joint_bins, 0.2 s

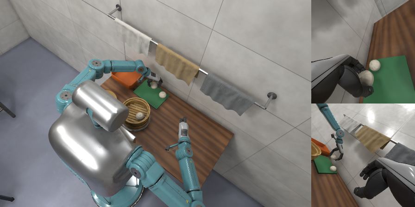R joints -16 73 -6 137 8 -20 55, 417 -232 212, 51 29 -81, 70 41 58, 36, tips 15 22 124, 21 72 126, 4 72 126. L joints 79 25 -93 61 94 -38 -20, 611 116 91, 1 0 -100, -65 76 -1, 45, tips 15 -15 124, 21 -75 125, 4 -75 125. Torso joints 366. Base. Camera -128 -382 1372, 42 27 -87, 62 -79 6

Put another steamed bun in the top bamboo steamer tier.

128 128 128 128 128 128 128 95 128 128 128 128 128 128 128 128 128 136 144 128 161 124 118 136 80 128 128 128 128 128 128 128 128 128 128 128 128 128
